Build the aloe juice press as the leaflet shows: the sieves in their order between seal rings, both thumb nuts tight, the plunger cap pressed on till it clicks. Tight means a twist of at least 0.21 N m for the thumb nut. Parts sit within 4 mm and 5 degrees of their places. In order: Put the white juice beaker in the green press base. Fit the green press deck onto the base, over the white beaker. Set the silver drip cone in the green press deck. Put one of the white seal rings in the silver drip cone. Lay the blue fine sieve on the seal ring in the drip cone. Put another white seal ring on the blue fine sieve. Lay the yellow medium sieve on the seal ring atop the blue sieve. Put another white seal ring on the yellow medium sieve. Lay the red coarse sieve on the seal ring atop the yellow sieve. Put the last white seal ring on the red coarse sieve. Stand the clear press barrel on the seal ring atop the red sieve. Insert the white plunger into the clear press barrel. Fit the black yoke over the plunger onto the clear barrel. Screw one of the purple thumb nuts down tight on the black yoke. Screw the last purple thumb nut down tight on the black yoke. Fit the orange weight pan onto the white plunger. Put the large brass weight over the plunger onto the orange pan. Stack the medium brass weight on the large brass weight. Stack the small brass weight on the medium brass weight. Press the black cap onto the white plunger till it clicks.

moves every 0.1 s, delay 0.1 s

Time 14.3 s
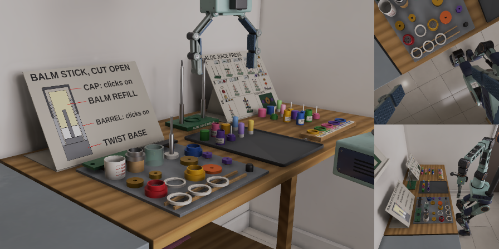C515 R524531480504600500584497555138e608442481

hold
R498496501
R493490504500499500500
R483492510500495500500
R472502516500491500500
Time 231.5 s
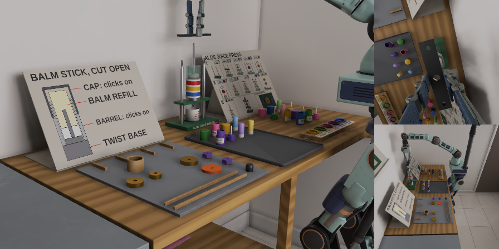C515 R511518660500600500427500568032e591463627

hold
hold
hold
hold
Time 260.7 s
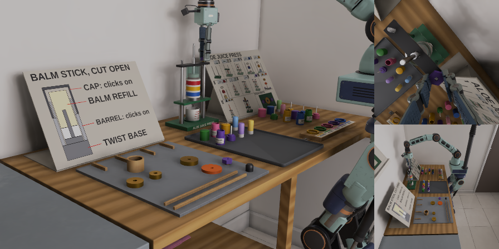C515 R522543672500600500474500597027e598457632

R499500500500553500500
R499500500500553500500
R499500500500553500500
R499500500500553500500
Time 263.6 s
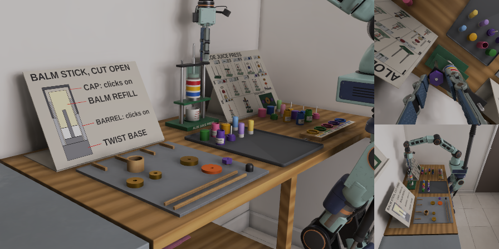C515 R522543672500600500524500403040e590459619

R500500500501447501500
R500499500500449500500
R500499500500449500500
R500501500500447500500
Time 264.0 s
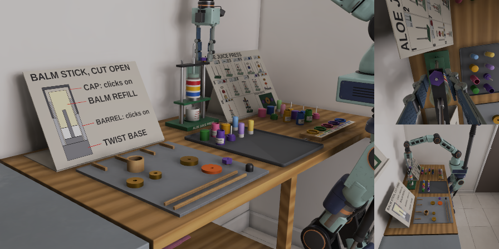C515 R522543672500600500586500450040e592458622

R501500500500447500500
R500499500500448500500
R500500500500447500500
R500500500500447500500
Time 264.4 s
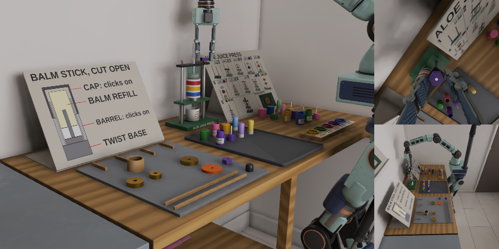C515 R522543672500600500596500527040e595457626

R500500500500448500500
R500500500500448500500
R500500500500448500500
R500500500501447500500
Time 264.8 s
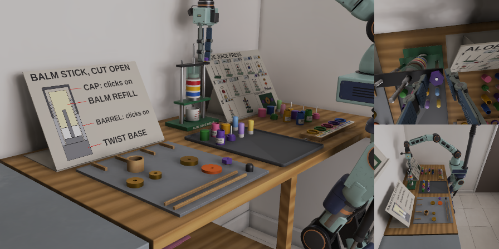C515 R522543672500600500547500588040e597457629

R500500500501448501500
R500500500500449500500
R500500501500448500500
R500501500500447500500
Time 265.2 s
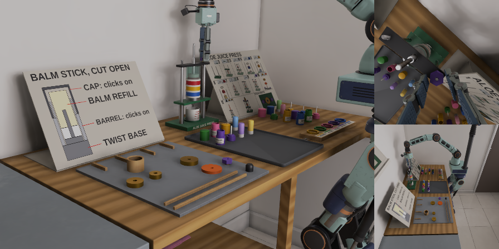C515 R522543672500600500469500595040e599457633

R501500500500447500500
R500500500500448500500
R500500500500447500500
R500500500500448500500
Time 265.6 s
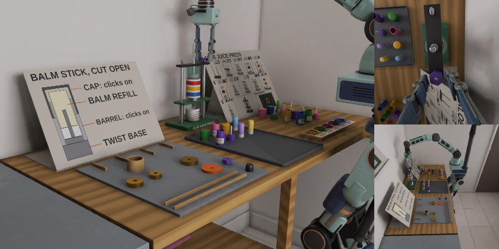C515 R522543672500600500410500543040e601458637

R500500500501447501500
R500500500500451501500
R500500500500470500500
hold
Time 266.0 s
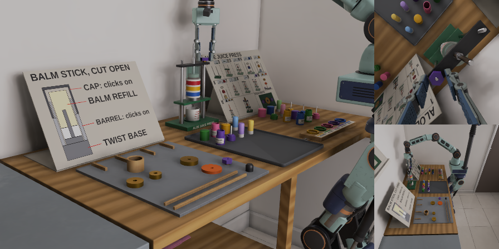C515 R522543672500600500406500467040e603459640

hold
R500500500500500500483
hold
hold
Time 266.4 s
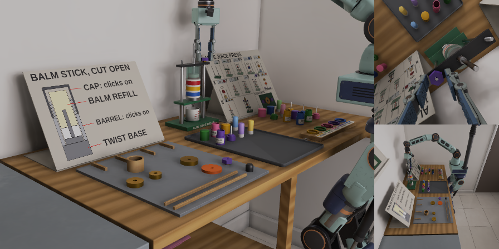C515 R522543672500600500409500458038e603460640

hold
R500500500500504500500
R500500500500523500500
R500500500500542500500
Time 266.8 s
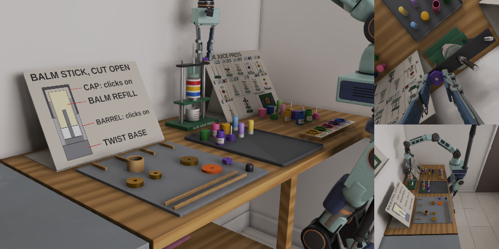C515 R522543672500600500408500460027e602460640

R500500500500551500500
R500500500500552500500
R500500500500552500500
R500500500499552500500
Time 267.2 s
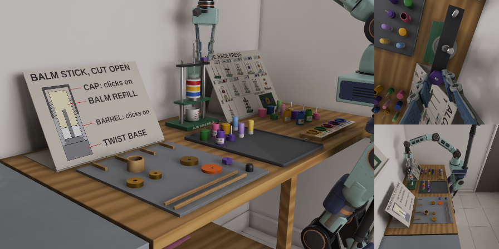C515 R522543672500600500405500530027e601458637

R499500500499553500500
R499500500500553500500
R499500500500552500500
R499500500500552500500
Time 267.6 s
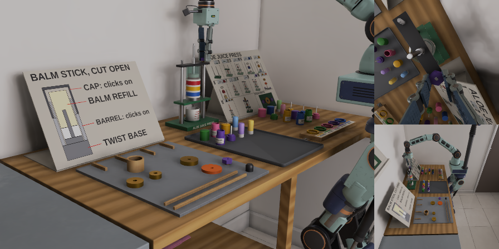C515 R522543672500600500456500590027e599457633

R499500500499553500500
R499500500499553500500
R499500500499552500500
R499500500500552500500
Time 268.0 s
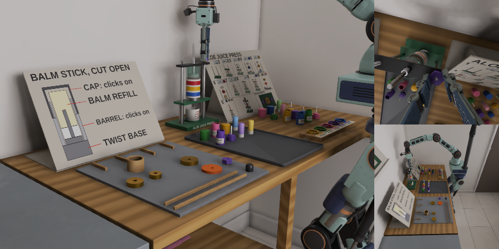C515 R522543672500600500534500594027e597457630

R499500500500553500500
R499500500499553500500
R499500501499552500500
R499500501500552500500
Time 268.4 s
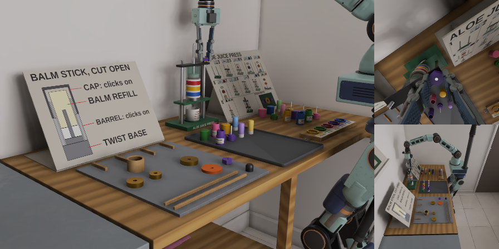C515 R522543672500600500592500540027e595457626

R500500501500553500500
R500500501500552500500e493503489
R500500500500553499500
R500500500500552499500
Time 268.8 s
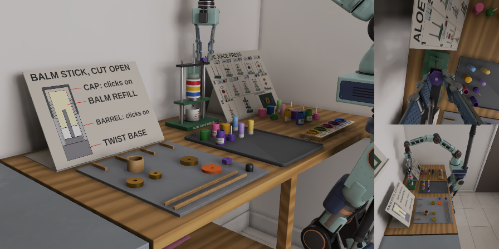C515 R522543672500600500592500462027e593458622

R500500500500552500500
R500500500500552500500
R500501500499553500500
R500501500499548500500
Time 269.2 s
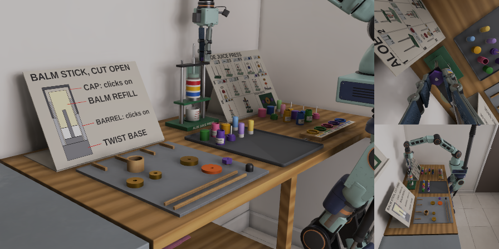C515 R522543672500600500536500407027e590459618

R500500500500529499500
R500500500500510499500
hold
R500500500500500500500
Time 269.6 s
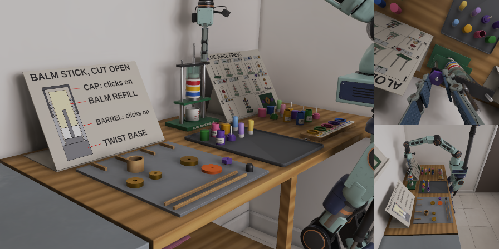C515 R522543672500600500491500400027e589460617

R500500500500500500515
R500500500500500500512
hold
hold
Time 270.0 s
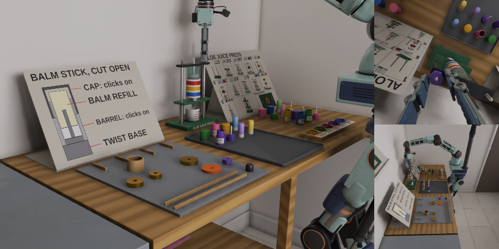C515 R522543672500600500491500400040e589460617

R500500500500496500500
R500500500500478500500
R500500500500458500500
R500500500500449500500
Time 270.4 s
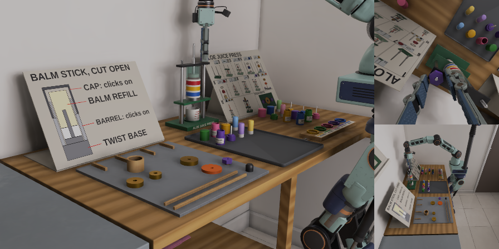C515 R522543672500600500514500401039e589460617

R500500500500447500500
R500500500500448500500
R500500500500447501500
R500500500500447501500
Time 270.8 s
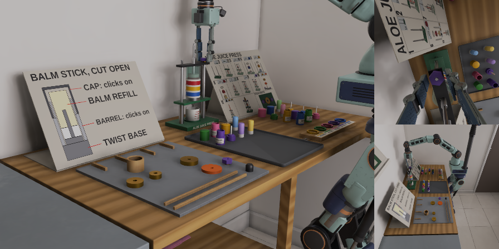C515 R522543672500600500581500441039e591459621

R501500500500447500500
R500500500500448500500
R500500500500448500500
R500500500501448500500
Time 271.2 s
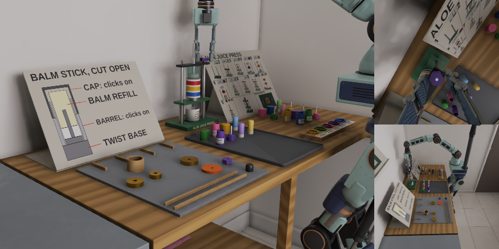C515 R522543672500600500598500518039e594458624

R500500500501448500500
R500500500500448500500
R500500500500448500500
R500500500500448500500
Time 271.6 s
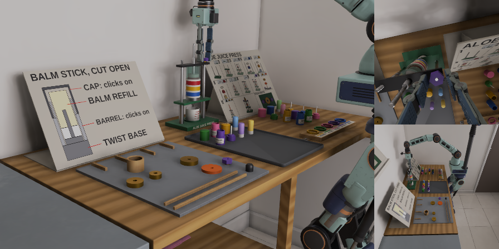C515 R522543672500600500556500583039e596457628

R499499500500447500500
R500500500500448500500
R500501500500448500500
R500500500500447500500
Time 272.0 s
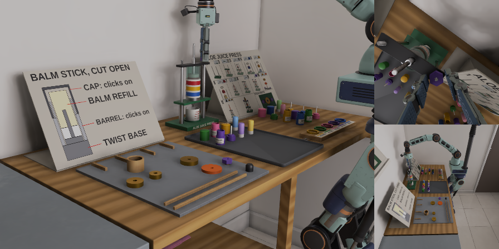C515 R522543672500600500478500598039e598458631

R500500500500448500500
R500500499500448500500
R500500500500448500500
R500500500500448500500
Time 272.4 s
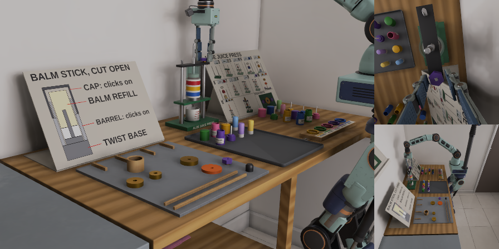C515 R521543672500600500415500552039e600458635

R500500500500448500500
R500500500500447501500
R500500500500452501500
R501500500501470500500
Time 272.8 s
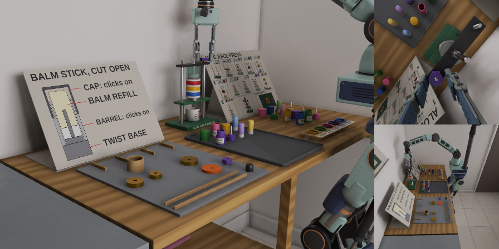C515 R522543672500600500403500475039e602459639

hold
R499500500500499500500
R500500501499500500483
hold
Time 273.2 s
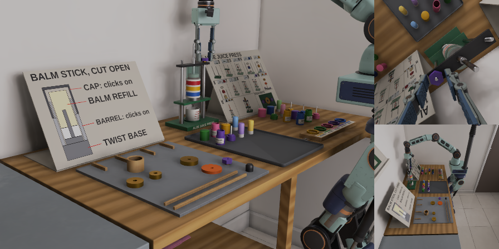C515 R521543672500600500409500458039e602460640

hold
hold
hold
hold
R500500500500504500500
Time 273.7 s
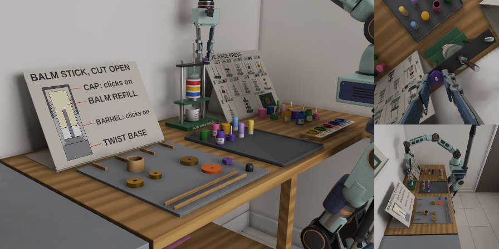C515 R522543672500600499409500458027e602460640

R500500500500522500500
R500500500500541500500
R500500500500550500500
R500500500500551500500
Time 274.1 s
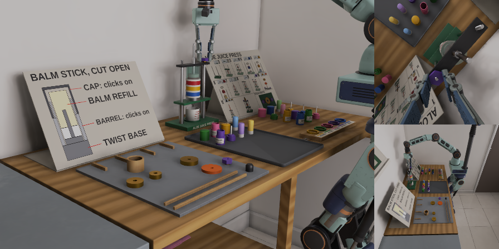C515 R522543672500600500401500490027e602459639

R500500500500551500500
R499500500500552500500
R499500500499552500500
R499500500499551500500
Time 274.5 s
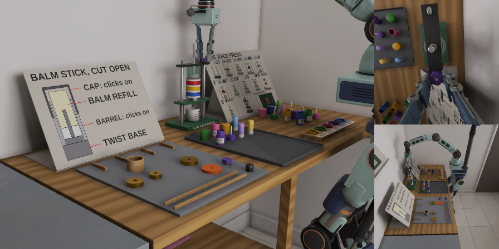C515 R522543672500600500422500563027e600458635

R499500500499550500500
R499500500499551499500
R499500500499551499500
R499500500500552500500
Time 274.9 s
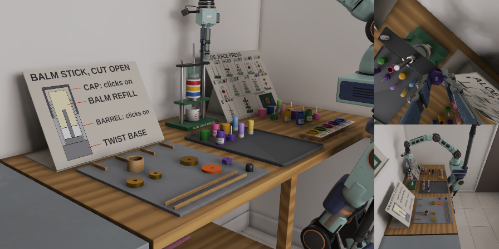C515 R522543672500600500489500599027e598457631

R499500500500551500500
R499500500500551500500
R499501500500551500500
R499501500500551500500
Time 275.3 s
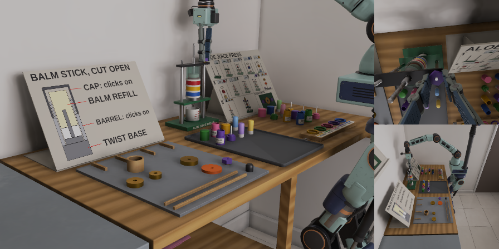C515 R522543672500600500563500578027e596457628

R499501501500551500500
R499501501500552500500
R499501501500551500500
R500501501499552500500
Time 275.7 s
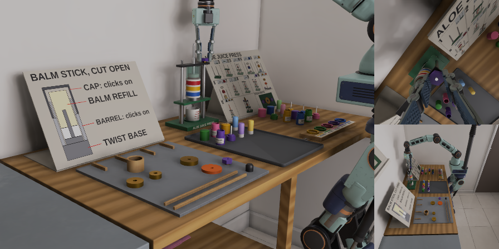C515 R522543672500600500599500511027e594458624

R500501501499550500500
R500501501500551500500
R500501500500551500500
R500501500500548500500
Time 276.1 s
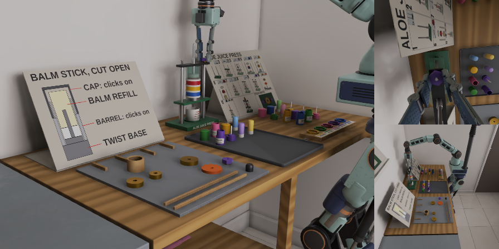C515 R522543672500600500578500437027e592458621

R500501500500531499500
R500501500500512499500
R500501500500503500500
hold
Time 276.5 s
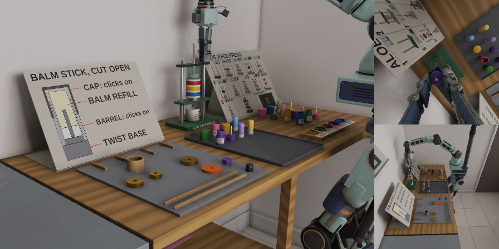C515 R522543672500600500543500410027e590459619

R500501500500501500514
R500501500500501500512
hold
R500499500
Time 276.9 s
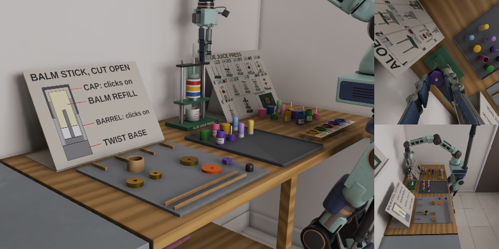C515 R522544672500600500542500409037e590459619

R500497500
R500488500
R500476500500499500500
R501464497500494500500
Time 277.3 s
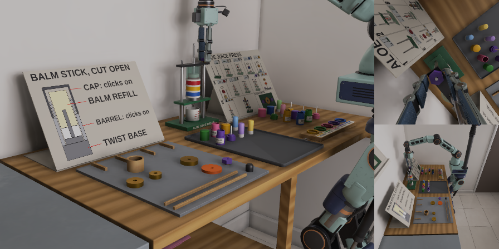C515 R522541672500600500542500409040e591459619

R501458491500488500500
R502462482500485500500
R503470473500483500500
R504481467500482500500
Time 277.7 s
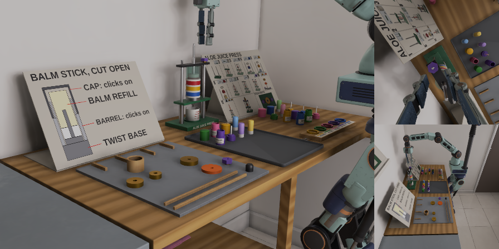C515 R522525668500600500555500417040e594453617

R504489465500482499500
R503496464500482499500
R503501464500482499500
R503504466500482500500
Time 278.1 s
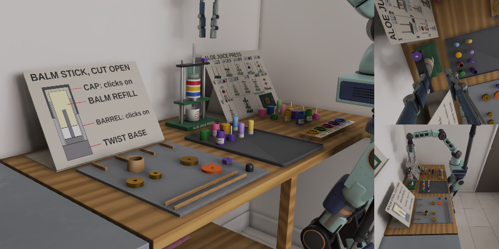C515 R524519653500600500576500435040e600445609

R504506467499482500500
R504508468499482500500
R503509469500482500500
R503510469500482500500
